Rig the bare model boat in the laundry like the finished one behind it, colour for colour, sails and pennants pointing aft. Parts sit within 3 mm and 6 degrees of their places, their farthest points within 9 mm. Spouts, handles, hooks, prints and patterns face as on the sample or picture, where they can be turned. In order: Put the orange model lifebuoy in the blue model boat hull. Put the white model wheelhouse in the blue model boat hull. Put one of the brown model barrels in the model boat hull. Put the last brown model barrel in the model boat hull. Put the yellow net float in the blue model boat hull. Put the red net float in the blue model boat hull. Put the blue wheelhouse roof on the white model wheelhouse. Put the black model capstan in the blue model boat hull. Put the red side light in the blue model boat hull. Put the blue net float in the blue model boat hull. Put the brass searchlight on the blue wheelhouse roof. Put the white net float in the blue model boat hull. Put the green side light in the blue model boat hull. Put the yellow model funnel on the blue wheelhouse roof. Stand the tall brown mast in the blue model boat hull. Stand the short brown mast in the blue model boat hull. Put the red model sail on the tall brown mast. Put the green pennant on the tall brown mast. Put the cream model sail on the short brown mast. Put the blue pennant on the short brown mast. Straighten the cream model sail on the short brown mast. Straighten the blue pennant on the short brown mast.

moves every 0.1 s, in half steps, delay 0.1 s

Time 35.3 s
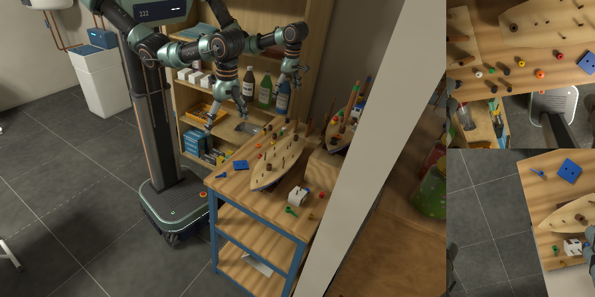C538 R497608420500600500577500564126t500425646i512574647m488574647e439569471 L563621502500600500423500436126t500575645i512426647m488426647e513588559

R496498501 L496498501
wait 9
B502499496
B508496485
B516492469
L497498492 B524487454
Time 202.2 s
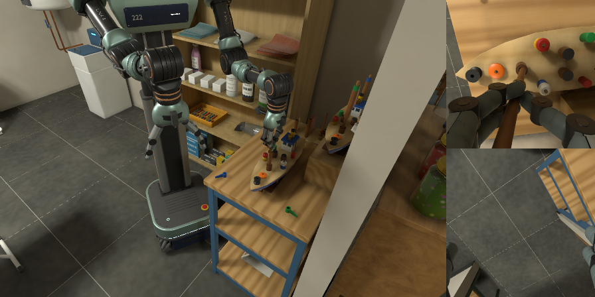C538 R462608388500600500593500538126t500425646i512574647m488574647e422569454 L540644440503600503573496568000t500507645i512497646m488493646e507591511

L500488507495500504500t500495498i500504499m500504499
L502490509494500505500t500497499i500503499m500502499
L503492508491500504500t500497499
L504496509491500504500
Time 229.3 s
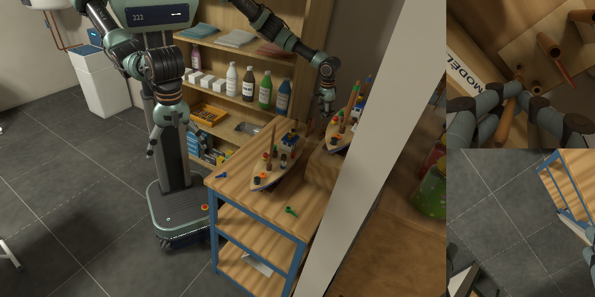C538 R463609388500600500593500538126t500425646i512574647m488574647e422569454 L614656514513599503474501597000t500504645i512494646m488494646e548571560

L413450448506468505500t500495498
L411452444506466505500
L412456446505466504500
L416460451505468504500
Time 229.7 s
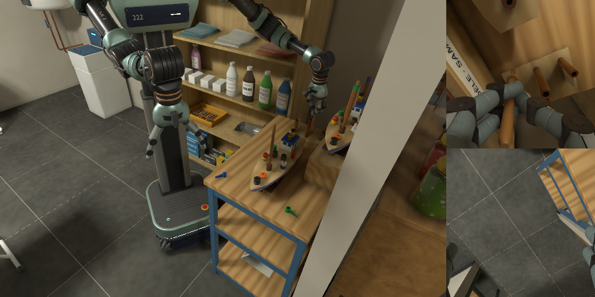C538 R463609388500600500593500538126t500425646i512574647m488574647e422569454 L597646503509599510453495588000t500502644i512494645m488495645e547573562

L422464456505470504500
L436476465504476502500
L455490474503484500500
L472500486503490500500
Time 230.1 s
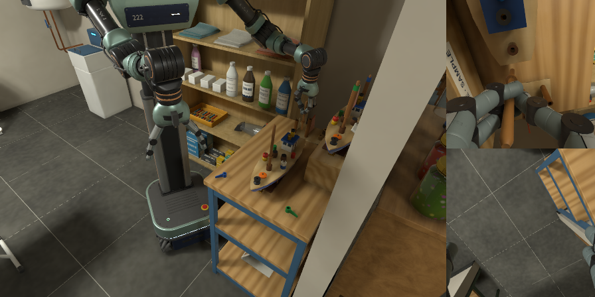C538 R463609388500600500593500538126t500425646i512574647m488574647e422569454 L581639494505599515436492576000t500502644i512494645m488495645e542579557

hold
L496500501
hold
hold
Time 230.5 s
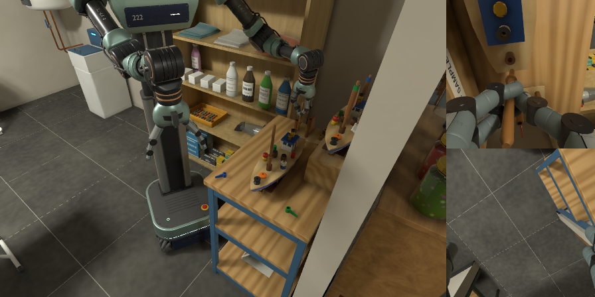C538 R463609388500600500593500538126t500425646i512574647m488574647e422569454 L578640492504599516432491573000t500502644i512494645m488495645e540581554

hold
L497498502497500502500
L497498502491500504500
L498498504488500507500
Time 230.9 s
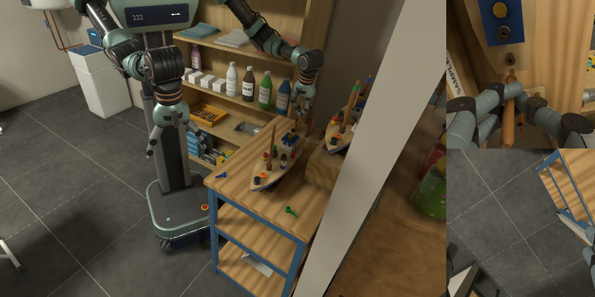C538 R463609388500600500593500538126t500425646i512574647m488574647e422569454 L578640492503599515433491573000t500502644i512494645m488495645e540581554

L498498504486500508500
L498498504488500507500
L497496502491500504500
hold
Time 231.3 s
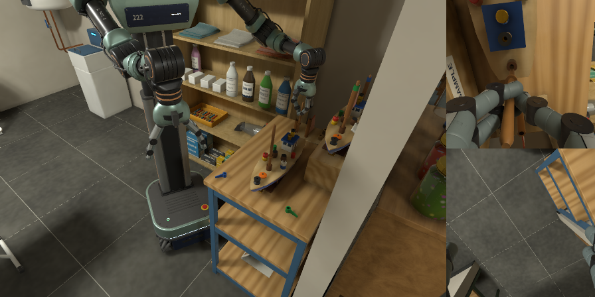C538 R463608389500600500593500538126t500425646i512574647m488574647e422569454 L578640492498600507433494574000t500502644i512494645m488495645e543577560

hold
hold
hold
hold
hold
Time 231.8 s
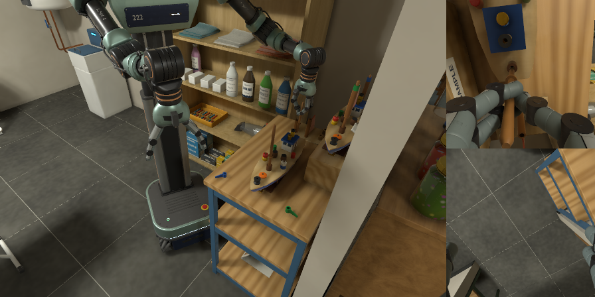C538 R463609388500600500593500538126t500425646i512574647m488574647e422569454 L578640492497600505433495574000t500502644i512494645m488495645e544576561

L498498504
L500500503
hold
hold
hold
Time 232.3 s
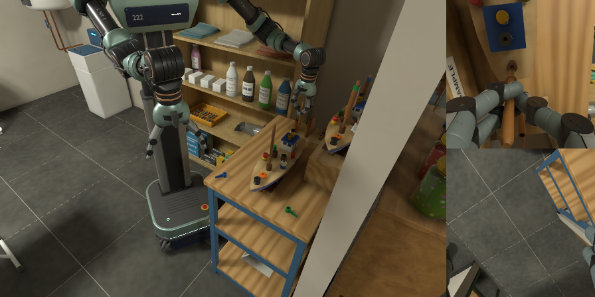C538 R463609388500600500593500538126t500425646i512574647m488574647e422569454 L578640492497600505433495574000t500502644i512494645m488495645e544576561

L496504501
L494510502497500500500
L494512502
L497512502
hold
